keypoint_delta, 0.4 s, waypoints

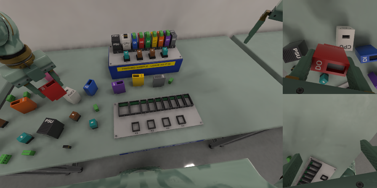R 421 219 351, 0 100 0, 79 0 -61, 110. L -323 323 250, -1 100 0, 61 1 79, 56. Base. Head -7 55. Camera 470, 0 82 57, 100 0 0

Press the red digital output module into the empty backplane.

R500500500 L599499501519500459485501542 B500500500
